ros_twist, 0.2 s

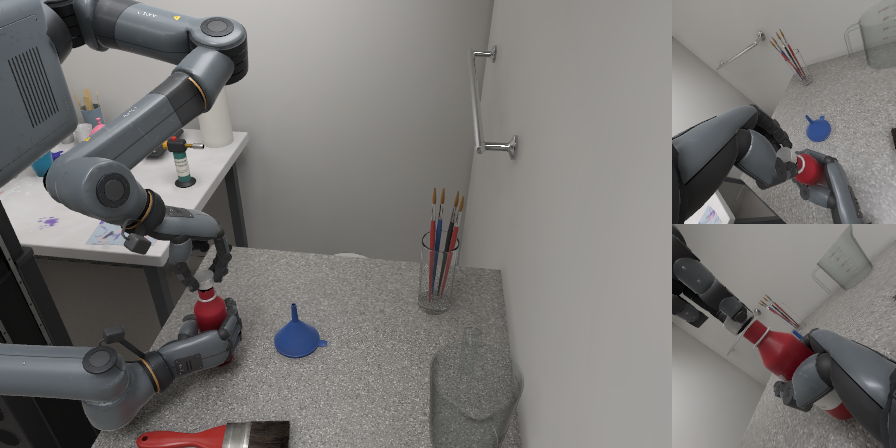R 407 -32 76, -3 100 -4, 100 3 0, 1, tips 17 35 121, 25 58 123, 6 46 120, -13 52 119. L 412 -73 180, 0 0 -100, -65 -76 0, 21, tips 18 -26 123, 25 -62 124, 6 -64 124, -14 -43 56. Camera 731 -657 711, -16 81 -57, 98 17 -3

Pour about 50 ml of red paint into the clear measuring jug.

right_twist: {linear: {x: 0.000, y: -0.002, z: 0.010}, angular: {x: 0.00, y: 0.00, z: 0.00}}
right_gripper: {position: 0.000}
right_thumb: {thumb_x: 0.000, thumb_y: 0.000, thumb_z: 0.000}
right_index: {index_x: 0.000, index_y: 0.000, index_z: 0.000}
right_middle: {middle_x: 0.000, middle_y: 0.000, middle_z: 0.000}
right_ring: {ring_x: 0.000, ring_y: 0.000, ring_z: 0.000}
left_twist: {linear: {x: 0.092, y: 0.056, z: 0.096}, angular: {x: 0.01, y: 0.02, z: -0.40}}
left_gripper: {position: 0.006}
left_thumb: {thumb_x: 0.000, thumb_y: 0.000, thumb_z: 0.000}
left_index: {index_x: 0.000, index_y: 0.000, index_z: 0.000}
left_middle: {middle_x: 0.000, middle_y: 0.000, middle_z: 0.000}
left_ring: {ring_x: 0.000, ring_y: 0.000, ring_z: 0.000}
